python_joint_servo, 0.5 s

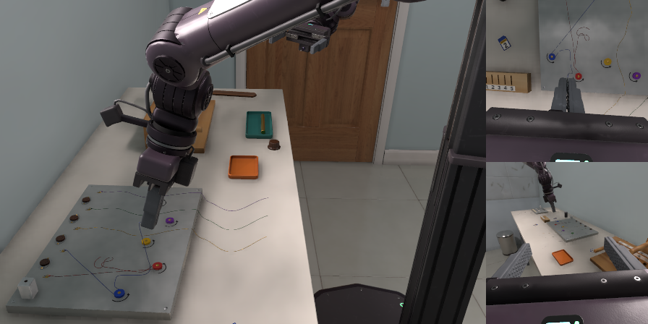R joints 12 76 -76 92 18 63 -143, 327 -233 1039, 25 96 -7, 96 -25 10, 110. L joints 0 67 -29 94 -46 -36 -86, 407 448 927, 24 18 -95, 16 -98 -15, 1. Torso joints 945. Base. Camera 113 944 1327, 25 -84 -48, -96 -29 0
right.servo_j([0.214, 1.322, -1.323, 1.609, 0.308, 1.095, -2.495])
right.gripper.move(0.110)
left.servo_j([-0.005, 1.174, -0.508, 1.649, -0.804, -0.621, -1.500])
left.gripper.move(0.001)
torso.move(0.945)
base.move(0.000, 0.000, 0.000)

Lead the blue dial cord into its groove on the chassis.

left.servo_j([0.081, 1.146, -0.656, 1.614, -0.435, -0.673, -1.971])
left.gripper.move(0.005)
